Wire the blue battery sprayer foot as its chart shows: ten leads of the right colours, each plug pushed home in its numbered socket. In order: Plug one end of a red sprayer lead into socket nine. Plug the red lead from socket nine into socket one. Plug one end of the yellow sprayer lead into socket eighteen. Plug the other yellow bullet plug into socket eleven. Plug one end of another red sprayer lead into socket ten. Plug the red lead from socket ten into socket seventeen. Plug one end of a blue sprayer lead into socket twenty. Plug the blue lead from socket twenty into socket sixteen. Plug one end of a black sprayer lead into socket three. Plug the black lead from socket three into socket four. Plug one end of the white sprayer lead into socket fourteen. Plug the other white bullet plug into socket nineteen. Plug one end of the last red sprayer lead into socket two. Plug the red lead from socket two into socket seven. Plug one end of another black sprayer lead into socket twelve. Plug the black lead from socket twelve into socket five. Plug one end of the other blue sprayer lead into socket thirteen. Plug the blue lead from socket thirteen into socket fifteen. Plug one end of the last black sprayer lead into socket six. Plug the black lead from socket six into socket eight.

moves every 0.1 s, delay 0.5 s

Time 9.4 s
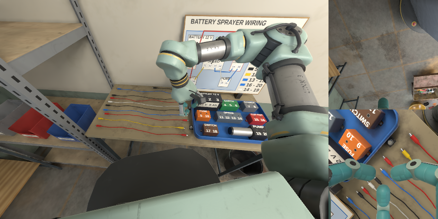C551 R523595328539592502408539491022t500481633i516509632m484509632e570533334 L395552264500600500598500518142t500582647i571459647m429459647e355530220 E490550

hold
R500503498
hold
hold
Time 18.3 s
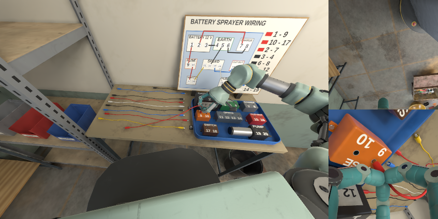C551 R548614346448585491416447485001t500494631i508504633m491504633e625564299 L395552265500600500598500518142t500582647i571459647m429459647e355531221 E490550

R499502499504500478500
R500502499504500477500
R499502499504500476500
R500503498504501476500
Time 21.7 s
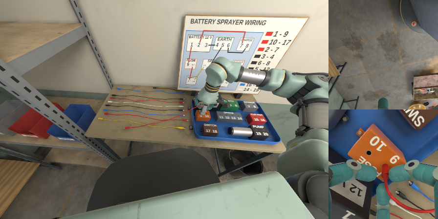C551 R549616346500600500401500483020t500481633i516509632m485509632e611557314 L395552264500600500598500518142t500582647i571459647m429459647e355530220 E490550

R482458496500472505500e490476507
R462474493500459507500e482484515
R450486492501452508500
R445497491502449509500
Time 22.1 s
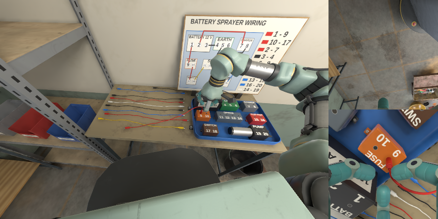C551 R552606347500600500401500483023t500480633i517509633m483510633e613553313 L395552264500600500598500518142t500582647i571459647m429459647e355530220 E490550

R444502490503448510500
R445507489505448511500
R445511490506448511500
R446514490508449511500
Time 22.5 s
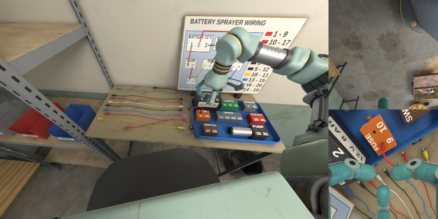C551 R546594346495600500411495455023t500480633i517509633m483510633e612545314 L395552264500600500598500518142t500582647i571459647m429459647e355531221 E490550

R446515490509449511500
R446516490510449512500
R446516490511449512500
R447516491513450512500
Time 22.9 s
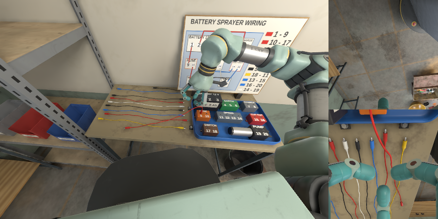C551 R529595343486599497449490414023t500480633i517509633m483510633e604545320 L395552264500600500598500518142t500582647i571459647m429459647e355531220 E490550

R447516491514451513500
R447516490515451513500
R447517490516451513500
R447517490518451513500
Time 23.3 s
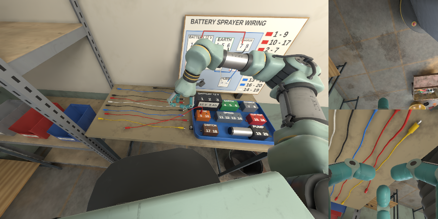C551 R511600340476597496504496400023t500480633i517509633m483510633e595549326 L395552264500600500598500518142t500582647i571459647m429459647e355531220 E490550

R447517491519452513500
R447516491521453513500
R447516491521454514500
R448517490523454514500
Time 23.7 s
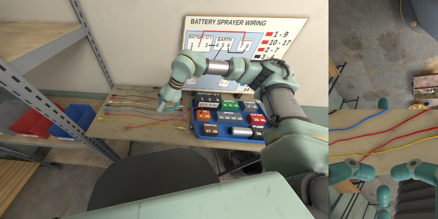C551 R494605337466594494554514417023t500480633i517509633m483510633e585554331 L395552264500600500598500518142t500582647i571459647m429459647e355531220 E490550

R449518490522457513500
R455519491518467511500
R464518493512479507500
R478514495506490504500
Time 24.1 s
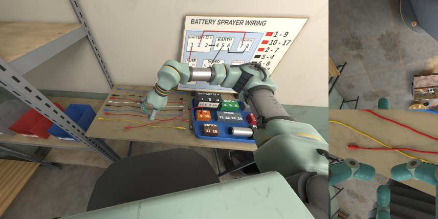C551 R476611335457590492584536460023t500480633i517509633m483510633e573559335 L395552264500600500598500518142t500582647i571459647m429459647e355531220 E490550

hold
hold
hold
hold
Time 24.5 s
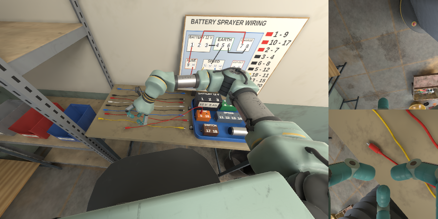C551 R460617332449586491585551508023t500480633i517509633m483510633e562564336 L395552264500600500598500518142t500582647i571459647m429459647e356531220 E490550

hold
R492509496500501500500
R485518493500503500500
R481525491500504500500
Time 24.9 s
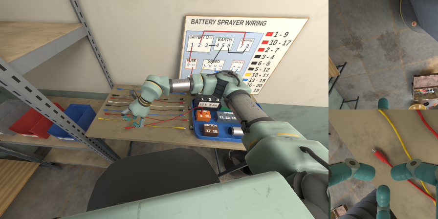C551 R456619331448585491584553514023t500480633i517509633m483510633e557567336 L395552264500600500598500518142t500582647i571459647m429459647e356530220 E490550

R483524492
R488520494500503500500
R493516496
R497514498
R499512499
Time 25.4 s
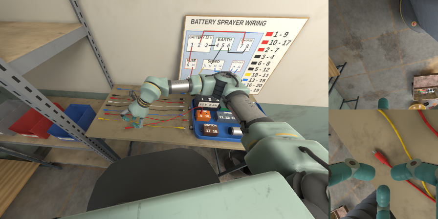C551 R454622331448585491584553513023t500480633i517509633m483510633e555568336 L395552264500600500598500518142t500582647i571459647m429459647e355530220 E490550

R500509499
hold
hold
Rt500504500i497499500m503498500
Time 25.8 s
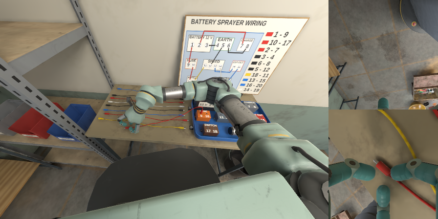C551 R450629329448585493584553510023t500480633i517509633m483510633e551574335 L395552264500600500598500518142t500582647i571459647m429459647e356530220 E490550

Rt500505500i496498500m504498500
Rt500505500m504498500
Rt500504500i496499500m504498500
Rt500504500i496499500m504498500
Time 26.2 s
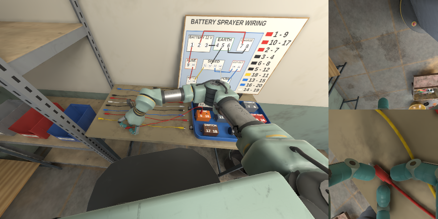C551 R449632329448585493584553510022t500480633i516509632m483510633e550576335 L395552264500600500598500518142t500582647i571459647m429459647e355530221 E490550

Rt500504500i496499501m504498500
Rt500499500i496499500m504497500
Ri495499500m500500499
Rt500498500i495498500m499500499
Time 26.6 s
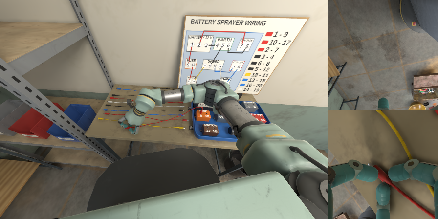C551 R449632329448585494584553510015t500485633i514507632m486508632e550576335 L395552264500600500598500518142t500582647i571459647m429459647e355531220 E490550

Rt500501500i499501500m502499499
Rt500503499i497500498m505497498
Rt500504498i496499497m506496497
Rt500504498i496499497
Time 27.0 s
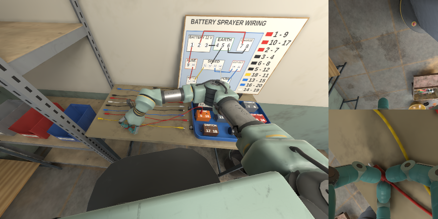C551 R449632329448585493584553510009t500488633i511505633m489507633e550576335 L395552264500600500598500518142t500582647i571459647m429459647e355531221 E490550

hold
Rm505497497
hold
hold
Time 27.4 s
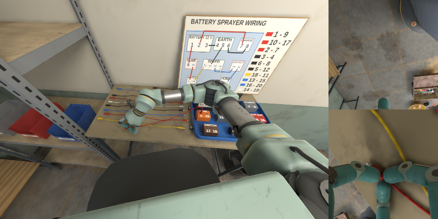C551 R449632329448585493584553510007t500487633i509504632m490506633e550576335 L395552264500600500598500518142t500582647i571459647m429459647e355531220 E490550

R501495499t500502499i494498496m507496495
R502490499i493498496
R503482499t500502499
R504476499
R505472500t500502500
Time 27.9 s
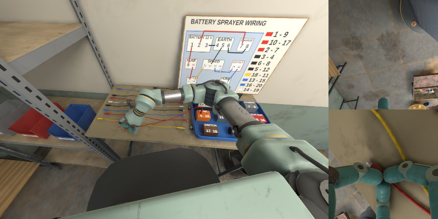C551 R449632329448585493584553510005t500490631i510504632m491505633e550576335 L395552264500600500598500518142t500582647i571459647m429459647e355530220 E490550

R506472500
R505479499m507498496
R503487499
Ri493498496m507497496
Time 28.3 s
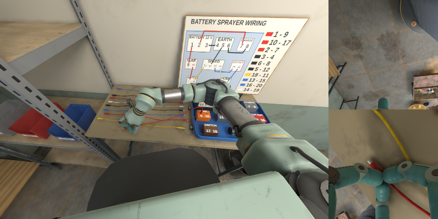C551 R449630329448585493584553510002t500491630i509503632m492503632e550575335 L395552264500600500598500518142t500582647i571459647m429459647e356530220 E490550

hold
hold
Rt500502499
hold
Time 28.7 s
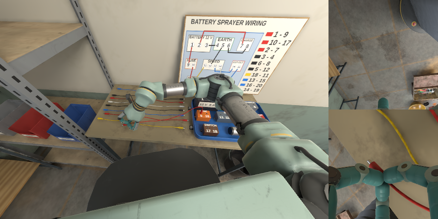C551 R450622329448585493584553510002t500492630i509503632m492504632e551569336 L395552264500600500598500518142t500582647i571459647m429459647e356530220 E490550

R505492501500500499500
R511479503499501497500
R520462506498502493500
R529447508498503490500
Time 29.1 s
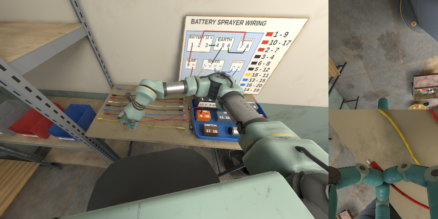C551 R450621329448585493584553510001t500492630i509503632m492503633e552569336 L395552264500600500598500518142t500582647i571459647m429459647e356530220 E490550

R537438510497504487500
R544433512496504486500
R550432513496505485500
R554433513496505485500
R558436514496505484500
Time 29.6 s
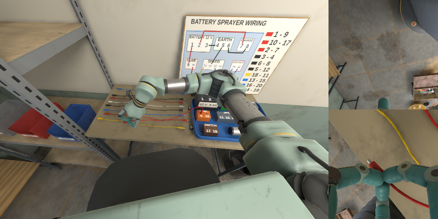C551 R453617330450586493586551509001t500492630i509503633m492503633e553565337 L395552264500600500598500518142t500582647i571459647m429459647e356530220 E490550

R561439514496505484500
R564442514497505484500
R567445515497505484500
R569448515497505484500
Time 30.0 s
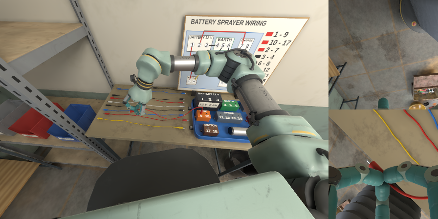C551 R465598334462592492592538504001t500492630i509503633m492503633e558546337 L395552264500600500598500518142t500582647i571459647m429459647e356530220 E490550

R571451516497505484500
R573454516498505484500
R575458517498505484500
R576462517499505484500
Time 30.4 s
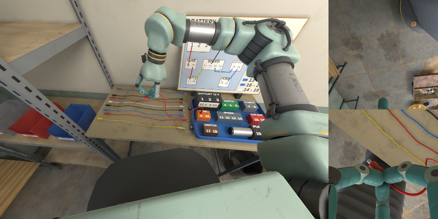C551 R484579338477597490597522497001t500492630i509503633m492503633e567528333 L395552264500600500598500518142t500582647i571459647m429459647e355531220 E490550

R578466518499505484500
R580471519499505483500
R582477521499506483500
R583486522499506483500
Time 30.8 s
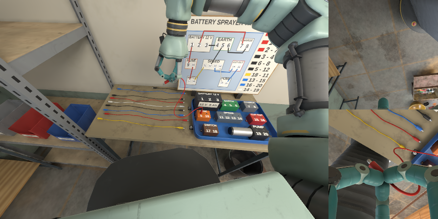C551 R506563343493599488599506491001t500492630i509503633m492503633e575514326 L395552264500600500598500518142t500582647i571459647m429459647e355531220 E490550

R583496524500505483500
R577513526500505483500
R567533527501505483500
R547554526501505483500
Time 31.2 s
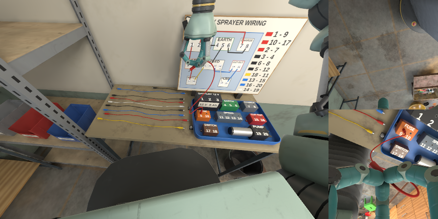C551 R530552349509599486598489486001t500492630i509503633m492503633e582503317 L395552264500600500598500518142t500582647i571459647m429459647e355531220 E490550

R523570523501504483500
R498577518501504483500
R479579513501504483500
R468575508502504485500
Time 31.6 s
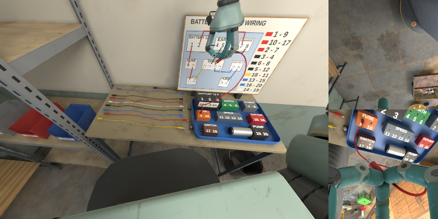C551 R555549356524596484594473480001t500492630i509503633m492503633e585498311 L395552264500600500598500518142t500582647i571459647m429459647e355531221 E490550

R465568505502503488500
R470558502
R480547501501501496500
R490534499
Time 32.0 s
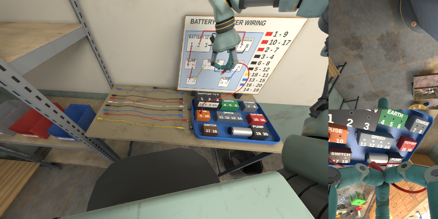C551 R566568364540590483587457475001t500492630i509503633m492503633e584507318 L395552264500600500598500518142t500582647i571459647m429459647e355531220 E490550

R497520499
hold
hold
hold
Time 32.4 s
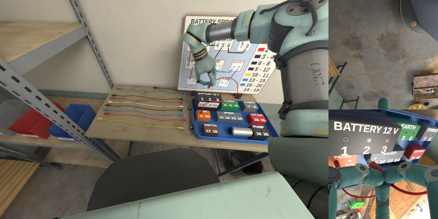C551 R556590367553583482578444471001t500492630i509503633m492503633e573520329 L395552264500600500598500518142t500582647i571459647m429459647e355531220 E490550

hold
R502502499500500501500e502508502
R502504499t500503499i492497494m508496494e502509502
R502506499
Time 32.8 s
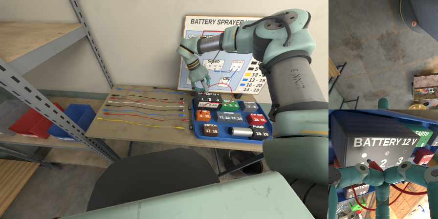C551 R553599367554582482577443471001t500492630i509503633m492503633e570526331 L395552264500600500598500518142t500582647i571459647m429459647e355531220 E490550

R501505499
R501505499m509496494
R501504499
R501504499
